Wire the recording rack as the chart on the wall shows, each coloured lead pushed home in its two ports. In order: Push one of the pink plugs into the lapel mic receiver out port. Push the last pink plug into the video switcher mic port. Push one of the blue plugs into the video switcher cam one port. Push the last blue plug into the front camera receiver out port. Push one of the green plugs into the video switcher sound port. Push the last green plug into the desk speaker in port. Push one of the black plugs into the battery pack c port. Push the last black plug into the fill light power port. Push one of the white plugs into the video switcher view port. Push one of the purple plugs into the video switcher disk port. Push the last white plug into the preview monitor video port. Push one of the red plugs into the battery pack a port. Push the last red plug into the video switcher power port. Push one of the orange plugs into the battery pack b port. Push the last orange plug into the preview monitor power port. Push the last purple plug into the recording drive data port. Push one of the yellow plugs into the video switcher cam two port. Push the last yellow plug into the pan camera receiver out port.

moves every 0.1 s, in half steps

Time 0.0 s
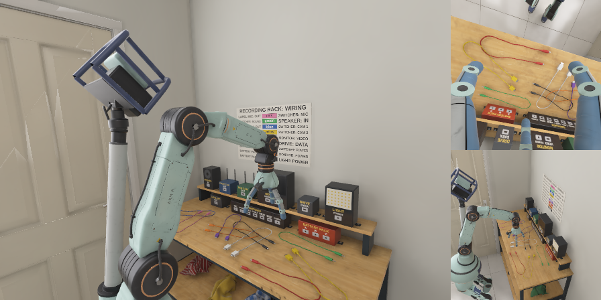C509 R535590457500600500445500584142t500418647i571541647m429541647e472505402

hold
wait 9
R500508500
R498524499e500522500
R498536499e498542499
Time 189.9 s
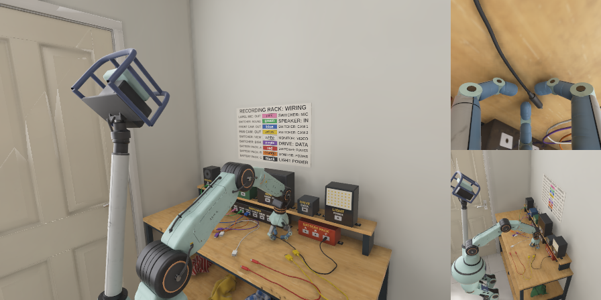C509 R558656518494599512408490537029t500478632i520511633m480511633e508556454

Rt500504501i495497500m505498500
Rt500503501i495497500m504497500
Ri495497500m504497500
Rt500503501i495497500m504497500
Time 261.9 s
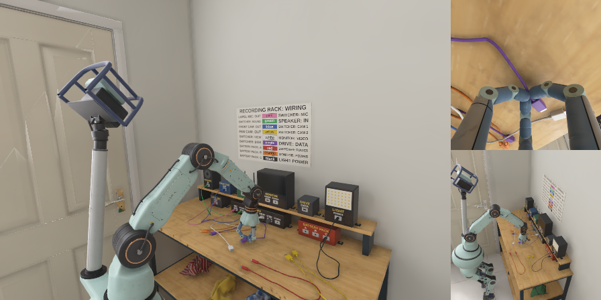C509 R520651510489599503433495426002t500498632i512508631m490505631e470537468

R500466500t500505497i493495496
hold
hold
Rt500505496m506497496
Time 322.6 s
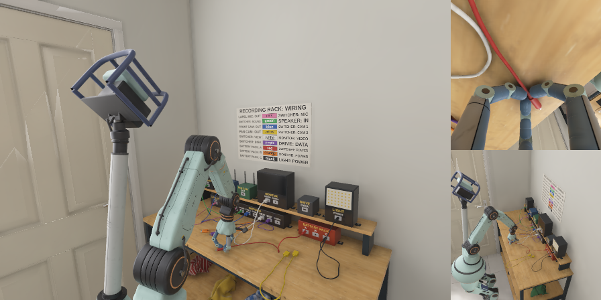C509 R490656498486599499432489428007t500494632i513508633m488506633e478528446

Rt500501500i500499500
Rt500502498i495496497m505498497
Rt500505495i491494494m509495494
Rt500508494i489492492m511494492
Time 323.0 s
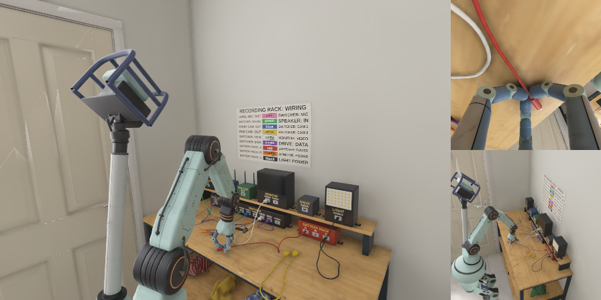C509 R490657498486599499432489428004t500495632i512508632m490505631e478529446

R500498500t500507495m509495494
R500486500t500504497i494495496m505498497
R500474500t500504497i494495496
R500458500
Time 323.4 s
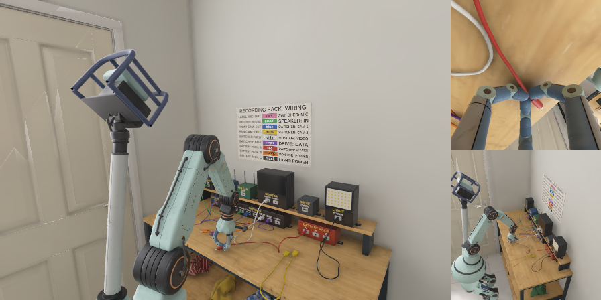C509 R490654498486599499432489428002t500496631i511507632m492504630e477527445

R500450500
R500466500
R500490500
hold
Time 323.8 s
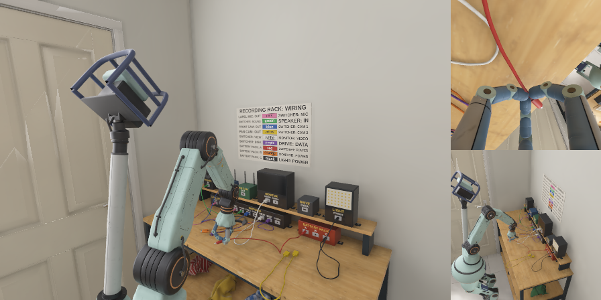C509 R490647498486599499432489428002t500496631i511507632m492504630e476524441

R500500500
hold
hold
R491460504500510500500
R481416510500522500500t500507495i490493493m508496494
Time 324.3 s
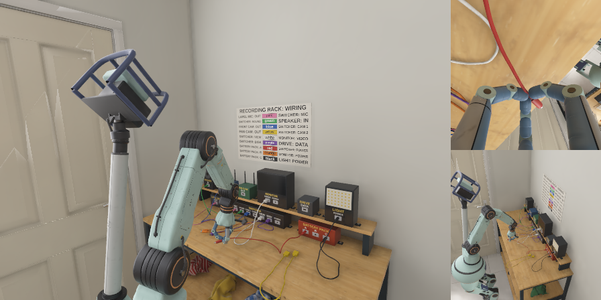C509 R489643499486599499430489430002t500496631i511507632m492504630e474523439

R473390510499538502500t500508494i489493491m510495493
R471384511498556503500t500509493i487492490m511494492
R469378514498570503500t500511492i486491489m513493490
R475384516498578503500t500512491i484490487m514492488
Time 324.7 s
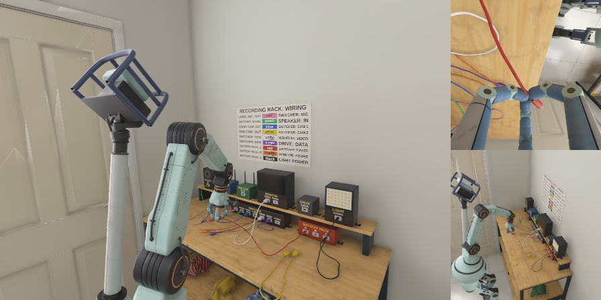C509 R483618501486599505408488463000t500496631i510507631m492504630e467515425

R522418510498582503500
R574460503500584504500m514492488
R605496498501584505500
R610522496500584504500
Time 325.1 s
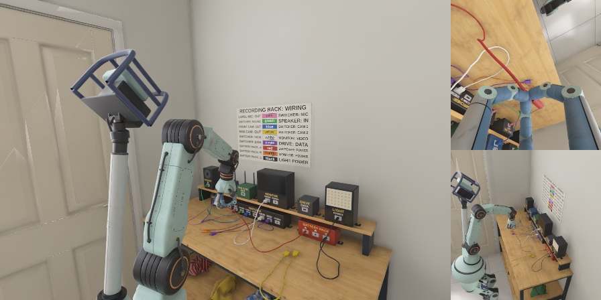C509 R496607502488598514404485525000t500497631i510508631m492504630e468514421

R606536500501584503500
R603544508502584501500
R602554519502586501500
R597564532503584499500
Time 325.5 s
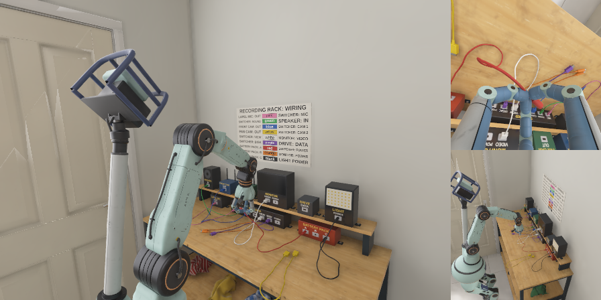C509 R519616504496598519440482578000t500497631i510508631m492504630e476518428

R585572548503582499500
R577578560503582499500
R572584568504578498500
R567584573502570497500
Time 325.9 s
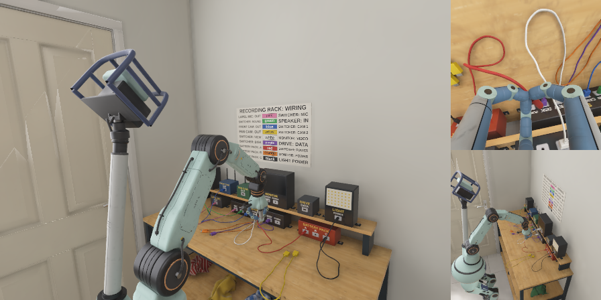C509 R537632516508598519495481598000t500497631i510507631m492504630e487530442

R560578569502556497500
R552570562504540498500
R540552551504522498500i485489487
R530536536
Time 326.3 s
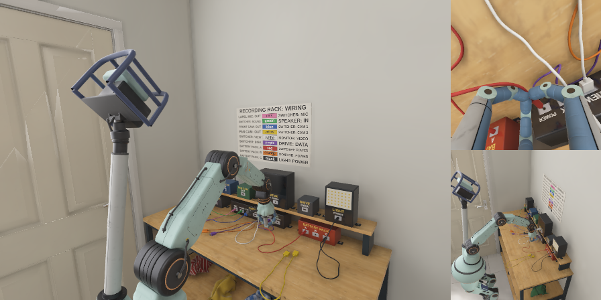C509 R549646529515598516526480594000t500497631i510507631m492504630e495545456

R516520521
R503508506t500510493i486490489m513493490
Rt500508495i489492492m510494493
hold
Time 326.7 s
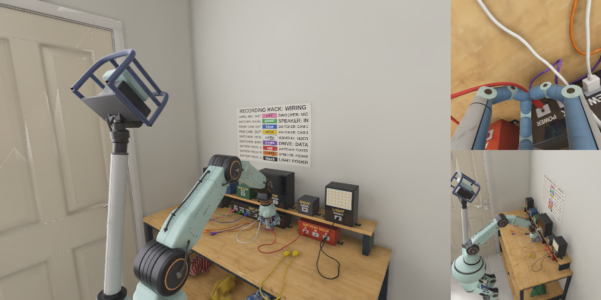C509 R551649531515597517526479594000t500497631i510507632m492504631e496549458

R502502501
R510504506500502500500
R518508513500504500500
R522510515502506501500
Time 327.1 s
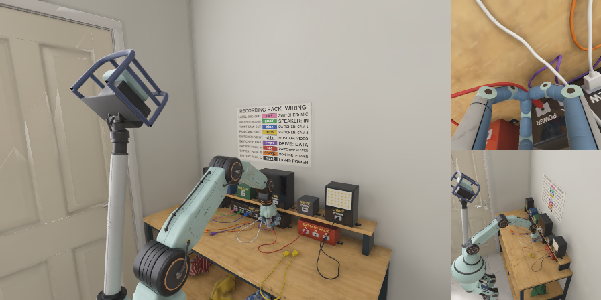C509 R553650533516597517528479594000t500497632i510508632m492504631e497551459

R519508511
R510504506500502500500
hold
hold
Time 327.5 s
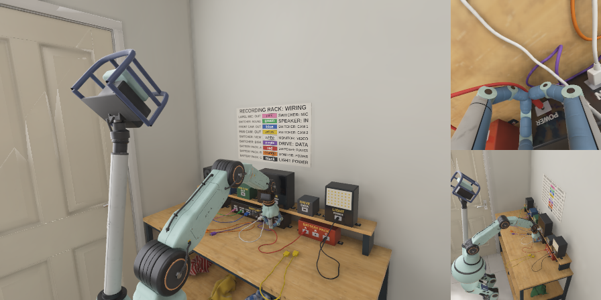C509 R555651534515597517530479593000t500497632i510508632m492504631e499554460

hold
R503502499501500498500
R504504500502498497500
R506504501
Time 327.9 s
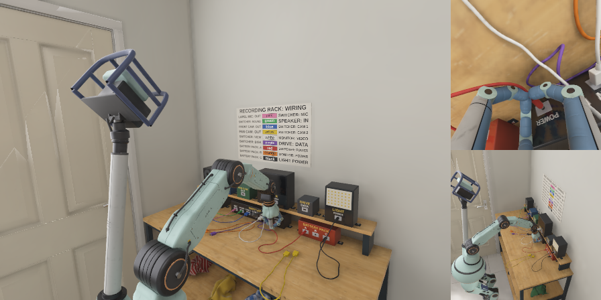C509 R556651534517597518528478593000t500497632i510507632m492504631e499554460

R505504503
R504504505
R504502505
R504500505t500510492i487491489m512493490
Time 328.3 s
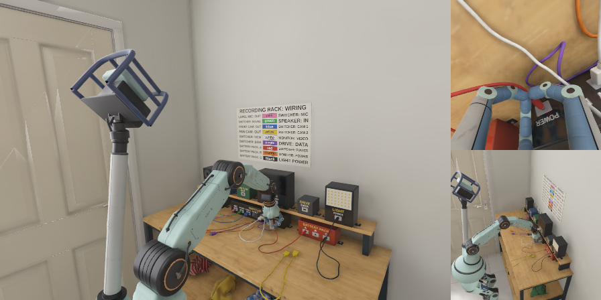C509 R557652535517597518528478593000t500496632i510507632m492504631e499555460

R506500506503500499500t500511491i485490488m514493489
R504500505508500493500t500513490i484489486m515492487
R502498504515500486500
R502498504519500483500
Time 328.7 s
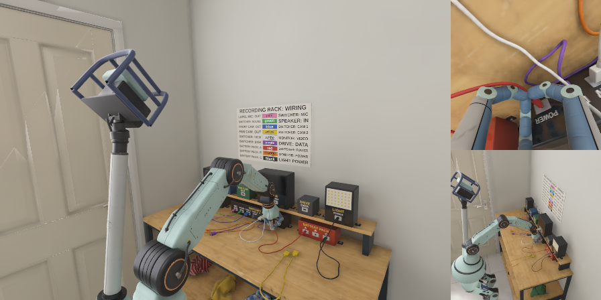C509 R557652536523594525526469591000t500496632i510506632m493504631e498552459

R504498505519500483500
R505496507519500483500
R505496507518500485500
R505496507510500490500
